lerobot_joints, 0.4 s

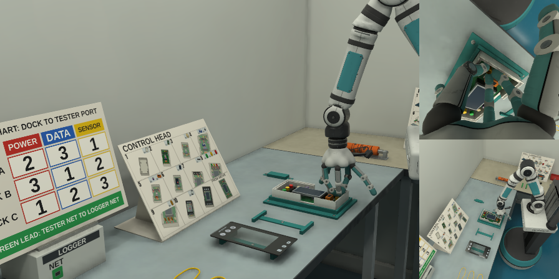R joints 4 22 142 6 20 -66, 357 -11 50, -8 4 -100, 56 83 -1, 9, tips 0 -12 147, 105 -34 135, 8 10 147, -7 10 148, -105 -34 136. Torso joints 700. Base. Camera 243 1524 616, 33 -91 -25, -94 -34 -3
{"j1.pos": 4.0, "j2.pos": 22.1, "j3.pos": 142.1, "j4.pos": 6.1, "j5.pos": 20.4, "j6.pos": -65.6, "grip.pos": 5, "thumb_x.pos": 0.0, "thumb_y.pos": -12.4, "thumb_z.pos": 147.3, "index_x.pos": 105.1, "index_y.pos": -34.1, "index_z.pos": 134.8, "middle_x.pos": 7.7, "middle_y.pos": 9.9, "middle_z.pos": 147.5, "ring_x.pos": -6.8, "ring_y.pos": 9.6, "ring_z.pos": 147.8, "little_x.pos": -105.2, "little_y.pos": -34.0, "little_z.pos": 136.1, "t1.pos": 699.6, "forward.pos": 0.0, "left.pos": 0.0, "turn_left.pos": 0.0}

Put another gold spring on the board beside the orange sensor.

{"j1.pos": 4.0, "j2.pos": 22.4, "j3.pos": 142.0, "j4.pos": 6.2, "j5.pos": 20.2, "j6.pos": -65.7, "grip.pos": 7, "thumb_x.pos": 0.0, "thumb_y.pos": -13.2, "thumb_z.pos": 147.4, "index_x.pos": 105.2, "index_y.pos": -34.0, "index_z.pos": 134.7, "middle_x.pos": 8.9, "middle_y.pos": 12.2, "middle_z.pos": 147.9, "ring_x.pos": -8.1, "ring_y.pos": 11.1, "ring_z.pos": 147.5, "little_x.pos": -101.5, "little_y.pos": -32.7, "little_z.pos": 138.4, "t1.pos": 699.5, "forward.pos": 0.0, "left.pos": 0.0, "turn_left.pos": 0.0}
